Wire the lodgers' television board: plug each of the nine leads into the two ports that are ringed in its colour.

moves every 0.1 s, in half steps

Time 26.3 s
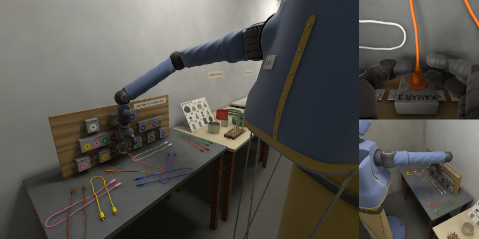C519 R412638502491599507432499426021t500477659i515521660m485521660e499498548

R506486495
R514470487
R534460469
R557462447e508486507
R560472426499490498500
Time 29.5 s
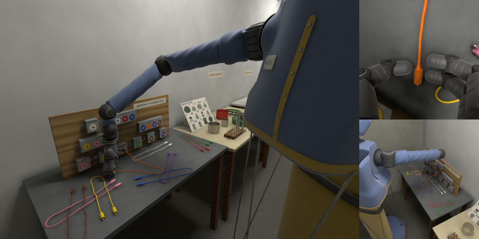C519 R401652470494600500506500400021t500477658i515521659m485521660e478506527

Ri500496501
Ri500496501m500495500
Rt500503500i500496501m500495500
Rt500503500i500496501m500495500
Rt500503500i500496501m500495500
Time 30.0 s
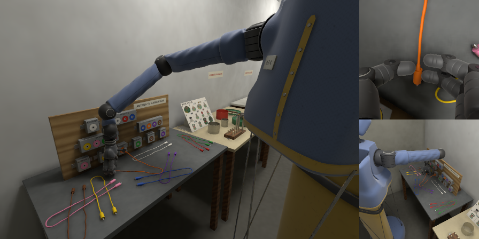C519 R401652470494600499506500400009t500483659i515515660m485514661e478506527

Rt500498500i500496501m500500499
Ri500495500m500500499
Ri500495500
Ri500495500
Rt500503499i500499500m500498499
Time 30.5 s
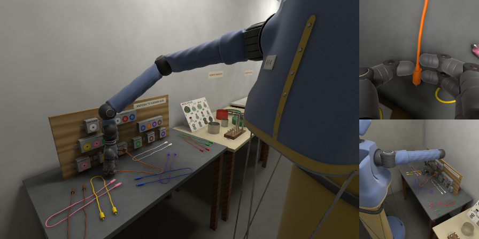C519 R401652470494600499506500400007t500482658i515509659m485514660e478506527

Rt500504499m500497499
R504496498t500504499
R504480498t500503499i500499500m500497499e497492499
R506464495500498500500t500503499e500482504
R521454475500488500500t500503499m500497499e501476506
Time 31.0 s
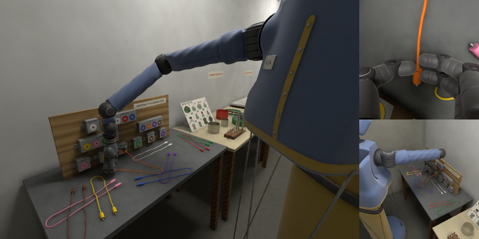C519 R402649470494600499507500400003t500484658i515508659m485513660e478503528

R541454455500478500500t500504498i500498499m500496499
R554466440500470500500
R559480433500466500500t500505498i500497499
R562490429500462500500m500495498
R562492429499458498500t500506497i500497499e486496484
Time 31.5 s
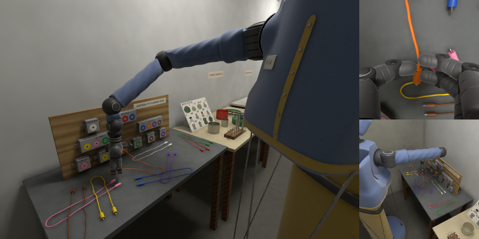C519 R415641455493600498534500406002t500485659i515507659m485512660e478499529

R562496429499456498500t500507496i500496498m500494497e482494480
R561496432500456500500m500493497
R562496434500456500500t500508496i500496498
R562498434499456498500t500508495i500496498m500492497
R561500432499458498500t500509495i500495498
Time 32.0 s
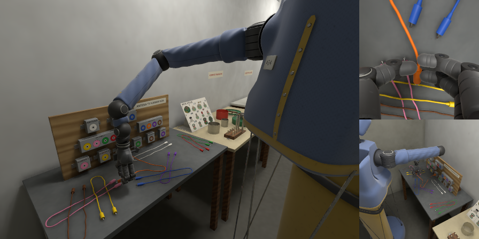C519 R429641438495600496566501425001t500485659i515506659m485512660e474499523

R561502432500460500500i500495497m500491496e476504467
R562504429500462500500t500510494i500494497
R559510433499466498500t500511494m500490496
R550524446499472498500t500511493
R535534462500480500500t500512492i500494496m500490495
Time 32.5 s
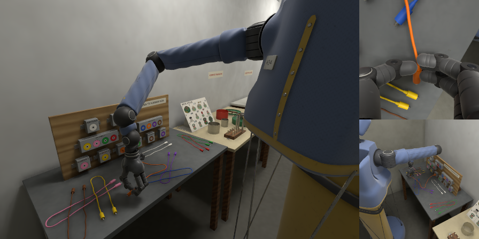C519 R446645419497600495589500455001t500485660i515505659m485512660e467502513

R519536480500488500500
R508530494t500513492i500493496m500489495
R502516499498498501500
hold
R502498499500500500500
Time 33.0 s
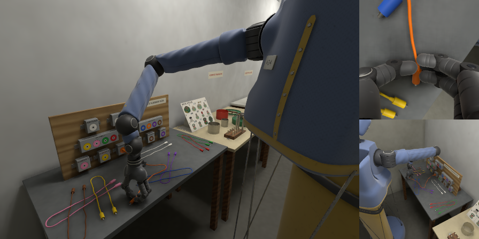C519 R448652417497600494592500460000t500485660i515505659m485511659e466506511

hold
Ri500492495
Rt500509493i500498497m500494497
Rt500499497i500508500m500503500
Rt500493499i500515501m500510501
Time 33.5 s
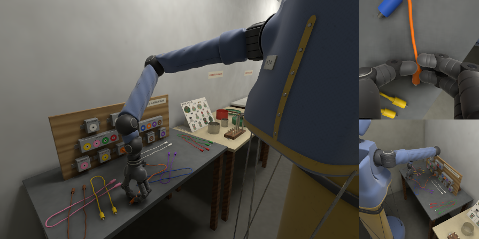C519 R448651417498600494592500460001t500485659i515507659m485512659e466506511

Rt500491500i500515501m500511501
R504498498t500492501
Rt500497500m500503500
Ri500501500
R502494499
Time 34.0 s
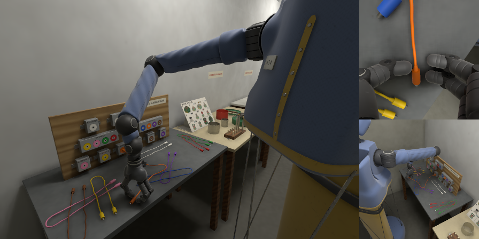C519 R448652417498600494592500460022t500477658i515522660m485522660e466507511

R502476499e499484503
R499454498500496500500
R492434493499482498500
R484426485499466498500
R464434475501454497500
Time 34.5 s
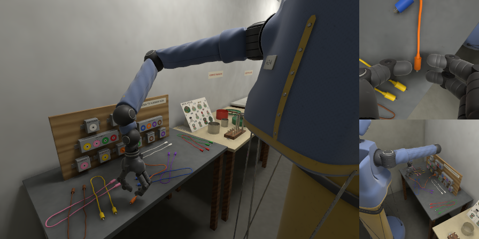C519 R447641416499600494595499469022t500477658i515522660m485522660e466498512

R446452465500446496500e467456453
R434468458499442494500
R434478458500442496500
R434486458503442497500
R434490458503442497500
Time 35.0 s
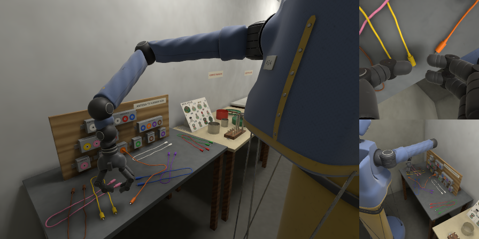C519 R430631406507600495597495525022t500477658i515522660m485522660e456489496

R434500458501444497500
R438512461501450497500e468494411
R458532471502462499500
R476546482503474501500
R493548494501486502500
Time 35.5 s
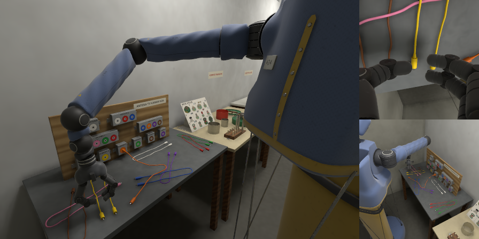C519 R416638398511599501579491561022t500477658i515521660m485522660e448489475

R499536498
R504520500
hold
hold
R504510494500506500500
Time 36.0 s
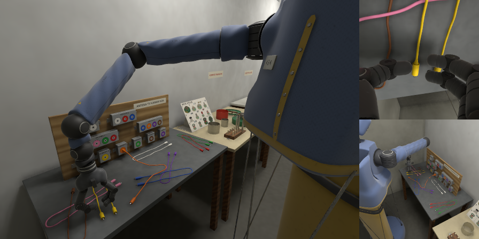C519 R415643397511599501577491563022t500477658i515521660m485522660e448493474

R505524491500510500500
R506530493500508500500
R506526493500504500500
R506520495
R505514496
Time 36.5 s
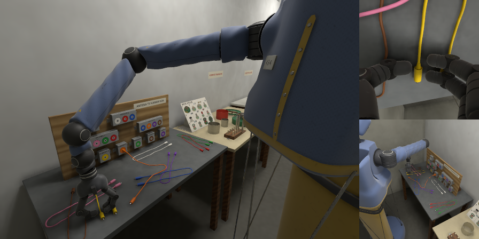C519 R416650396511599500581491558022t500477658i515521660m485522660e448499472

hold
R503500497
hold
hold
Rt500504501i500496500m500496500
Rt500505501i500495500m500495500
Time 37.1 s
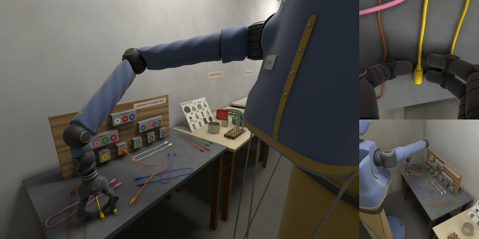C519 R416652396511599500581491558020t500478658i515521660m485521660e448500471

Ri500495500m500495500
Rt500503500i500495500m500495500
Rt500503500i500495500m500495500
Rt500503500i500495500m500495500
Rt500503500i500495500m500495500
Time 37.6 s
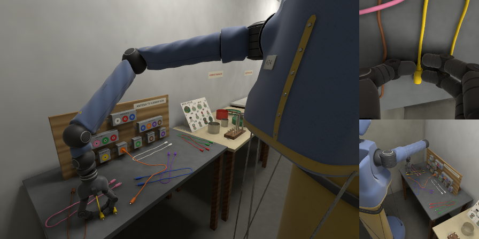C519 R416652396511599500581491558007t500484659i515513660m485514660e448500471

Rt500498500i500495500m500501500
Ri500495500m500501500
Ri500494500
Ri500494500
Rt500501500i500500499m500499499
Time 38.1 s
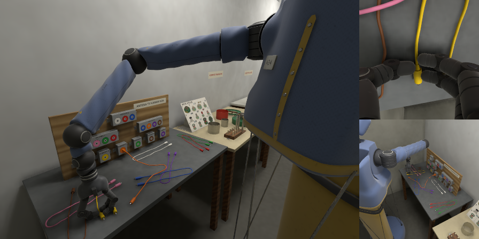C519 R416652396511599500581491558005t500482658i515506660m485514660e448500471

R502494499t500504498i500499498m500496498
R502480499t500505499
R502458499500502500500m500497499
R504434505500512500500i500498499m500497499e501462522
R506418513500524500500t500504498i500497499m500496499
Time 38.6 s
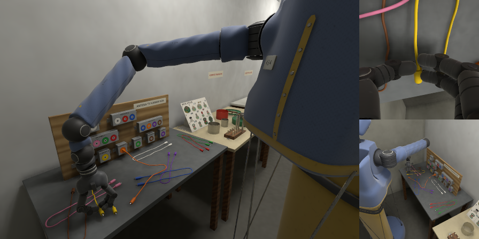C519 R417644396511599499583491555002t500484658i515506659m485513660e448494475

R508416532500536500500m500495498
R514424549500544500500t500505498i500496499
R517438560498550501500t500506497i500496498m500494497
R516446563498554501500i500495498
R517454565500556500500t500507496i500495497m500493497e539490585
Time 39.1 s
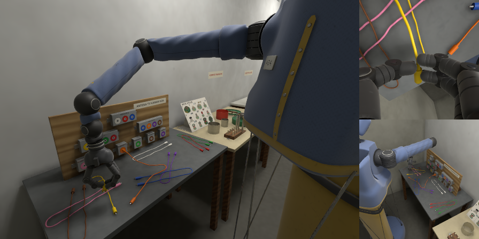C519 R420625409508600494598494517001t500485659i515505660m485513660e457487498

R518458562500558500500e541488580
R519466564500558500500t500508496i500495497e546494580
R517468565498558501500i500494496m500492496e551498582
R518476567498560501500t500509495
R516480568501562502500
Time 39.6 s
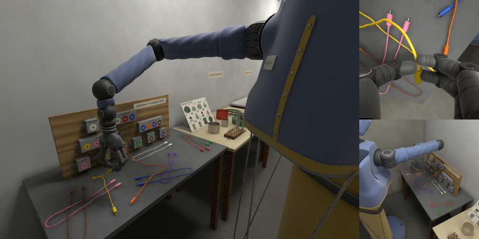C519 R423617425503599490595494468001t500485659i515505660m485513660e470484520

R517486565501562502500t500510494i500493496m500491495
R517488565501560502500e549502559
R516494568501560502500
R516498568503560501500t500511493i500492495m500490495
R516502568503562501500
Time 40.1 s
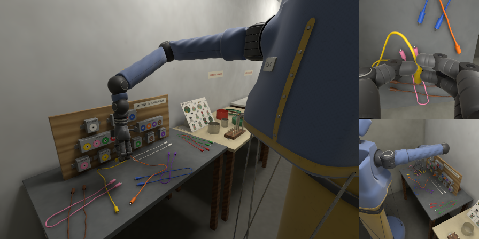C519 R428615446494599492557496418000t500485659i515504660m485513660e484486537

R516506568503562501500t500512493m500489495
R511510567501560502500e544510539
R507514567501560502500t500513492i500491494m500488494e539506533
R494520562503560501500
R478528552503558501500t500514491i500490494m500487494
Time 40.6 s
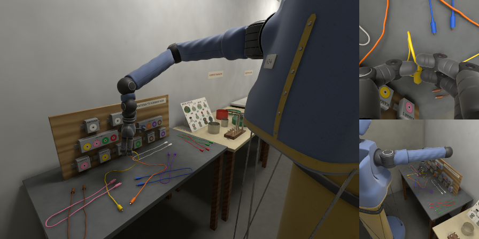C519 R429619465490599497503498400000t500486659i515504659m485512660e495488546

R458532519503558501500
R443530487504556500500e448522454
R431528466504554500500t500516490i500489493m500486493e430522433
R428528467503552503500e437526435
R434530495503546503500e455524450
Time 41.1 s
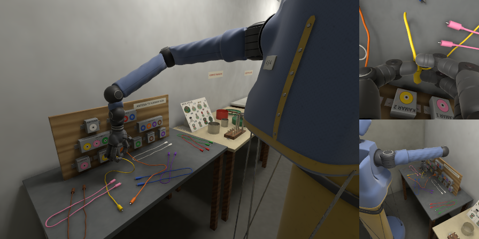C519 R413628464491599505453500412000t500486659i515503660m485512660e483494534

R441532530503540501500t500517489i500488492m500485492
R448530550501524502500
R455528554501508502500t500518488i500487491m500484491
R466522540
R473514523501500502500
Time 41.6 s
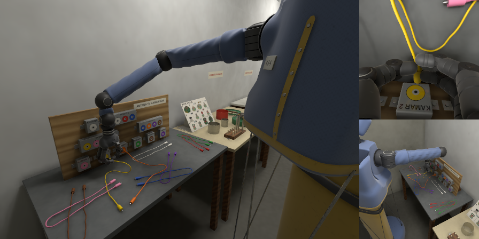C519 R399637474492599507437501422000t500486659i515503660m485512660e479499529

R487506510t500519487i500486491m500483491
Rt500518488i500487492
Rt500515490i500490493m500486493
Rt500512493i500492495m500489495
hold
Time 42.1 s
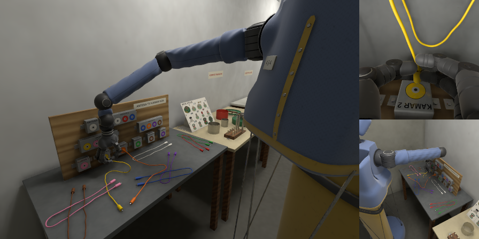C519 R397638476491599508437501423000t500486659i515503660m485512660e478499529

hold
hold
R496496502502504504500
R492496506503508505500
R492496506503510505500
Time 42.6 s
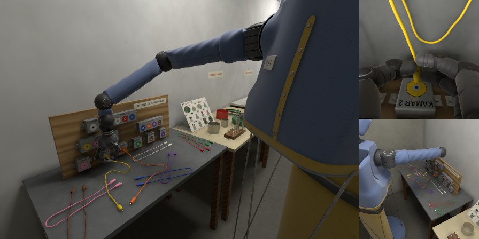C519 R396638477490599509435500424000t500485660i515503660m485512661e479500529

R494496505503508505500
R494496505
R494496505501502502500
R492496506
R490496507
